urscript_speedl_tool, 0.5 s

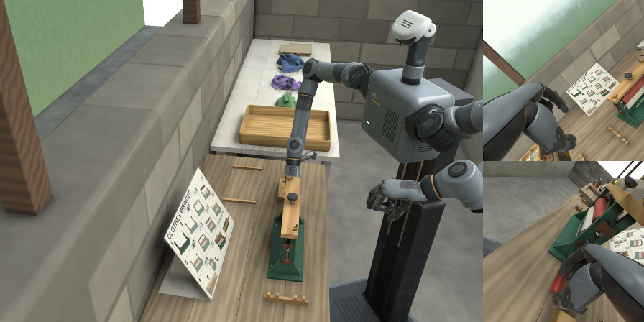R 255 1159 1564, 1 100 7, -16 7 -98, 30, tips 17 24 123, 26 70 125, 6 72 125, -13 40 67. L 375 711 895, -27 96 11, 89 29 -36, 26, tips 16 -18 124, 26 -75 125, 6 -44 75, -13 -40 67. Base. Camera 1225, 1 53 85, 100 -2 0

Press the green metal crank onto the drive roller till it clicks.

speedl(in_tool([-0.001, -0.052, -0.058, 0.04, 0.00, -0.01]), a=5) # right
rq_move(158) # right
set_thumb([0.000, 0.000, 0.000]) # right
set_index([0.000, 0.000, 0.000]) # right
set_middle([0.000, -0.003, 0.002]) # right
set_ring([0.000, 0.000, 0.000]) # right
speedl(in_tool([0.000, 0.000, 0.000, 0.00, 0.00, 0.00]), a=5) # left
rq_move(187) # left
set_thumb([0.000, 0.000, 0.000]) # left
set_index([0.000, 0.000, 0.000]) # left
set_middle([0.000, 0.000, 0.000]) # left
set_ring([0.000, 0.000, 0.000]) # left
set_base([0.000, 0.000, 0.002])
